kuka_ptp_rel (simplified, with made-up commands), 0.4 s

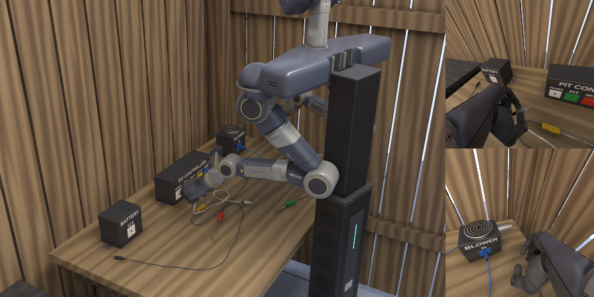R joints 93 30 -85 96 36 -53 33, 501 -333 132, 23 41 -88, 87 -50 -1, 12, tips 17 28 107, 17 66 108, 6 44 74, -10 40 66, -21 39 60. L joints 23 -40 -2 123 -3 -37 45, 323 267 103, 39 -27 -88, -58 -82 0, 1, tips 18 -35 106, 19 -56 108, 6 -45 63, -10 -43 57, -22 -42 51. Torso joints 712. Base. Camera -851 1250 1048, 65 -62 -44, -70 -72 -1

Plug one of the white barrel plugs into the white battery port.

R: GRIP(12.5)
L: PTP_REL {A1 2.14, A2 6.62, A3 3.04, A4 -4.24, A5 -9.91, A6 -4.35, A7 16.99}
L: GRIP(0.3)
